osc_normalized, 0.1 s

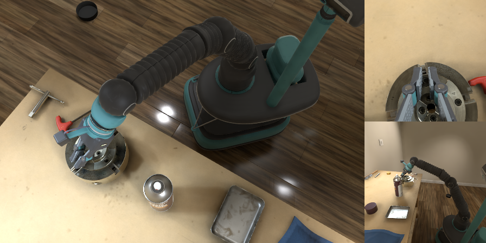R 676 378 941, 60 24 -76, 38 -92 0, 10. Camera 491 653 1779, -10 -35 -93, -97 25 2

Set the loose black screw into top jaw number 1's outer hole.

[0.000, 0.000, 0.000, 0.000, 0.000, 0.000, 0.49]
